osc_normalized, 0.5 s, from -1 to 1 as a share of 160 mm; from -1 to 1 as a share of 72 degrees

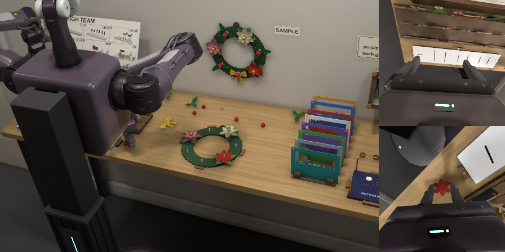R 285 23 40, 1 0 -100, 61 79 1, 40. L 373 424 209, 0 0 -100, 0 -100 0, 110. Base. Camera -967 -913 1242, 70 38 -60, 39 -91 -11

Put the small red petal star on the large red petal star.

[0.059, -0.535, 0.121, 0.000, 0.002, -0.292, 0.31, 0.000, -0.002, 0.000, 0.000, 0.000, 0.000, -1.00, 0.000, 0.000, 0.000]
